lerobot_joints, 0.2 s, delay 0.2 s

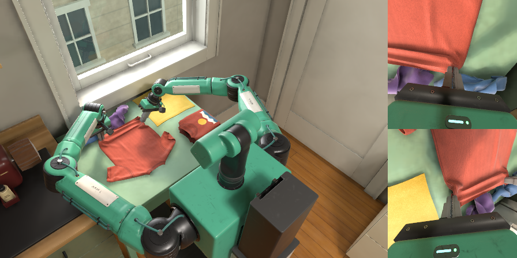R joints 85 31 -94 73 105 -56 36, 746 -111 784, 16 48 -86, -4 88 48, 2. L joints 95 20 -106 67 -86 71 -134, 762 118 799, 17 -3 -99, 1 100 -2, 4. Torso joints 489. Base. Camera -249 412 1912, 51 -44 -74, -65 -76 1
{"right_j1.pos": 85.2, "right_j2.pos": 31.3, "right_j3.pos": -94.5, "right_j4.pos": 73.0, "right_j5.pos": 105.3, "right_j6.pos": -55.9, "right_j7.pos": 35.9, "right_grip.pos": 2, "left_j1.pos": 94.8, "left_j2.pos": 19.9, "left_j3.pos": -105.8, "left_j4.pos": 66.7, "left_j5.pos": -86.5, "left_j6.pos": 70.9, "left_j7.pos": -133.7, "left_grip.pos": 3, "t1.pos": 489.5, "forward.pos": 0.0, "left.pos": 0.0, "turn_left.pos": 0.0}

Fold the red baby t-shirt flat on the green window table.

{"right_j1.pos": 81.0, "right_j2.pos": 33.6, "right_j3.pos": -89.5, "right_j4.pos": 72.6, "right_j5.pos": 110.3, "right_j6.pos": -53.5, "right_j7.pos": 29.7, "right_grip.pos": 4, "left_j1.pos": 97.3, "left_j2.pos": 13.4, "left_j3.pos": -109.0, "left_j4.pos": 63.3, "left_j5.pos": -88.8, "left_j6.pos": 77.6, "left_j7.pos": -130.8, "left_grip.pos": 5, "t1.pos": 489.4, "forward.pos": 0.0, "left.pos": 0.0, "turn_left.pos": 0.0}
